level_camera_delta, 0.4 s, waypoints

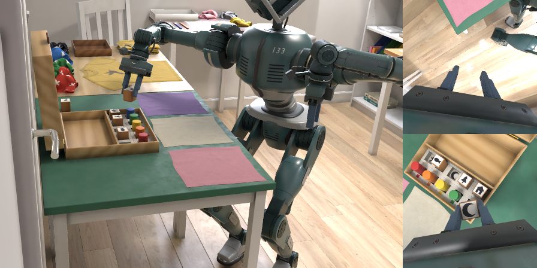R -224 652 1796, -19 88 -43, -91 0 42, 36. L 365 571 1416, 0 100 0, 42 0 91, 50. Base. Camera 1525, 2 41 91, 100 -6 0

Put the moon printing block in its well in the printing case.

R489498420500556500498 L500500500 B500500500
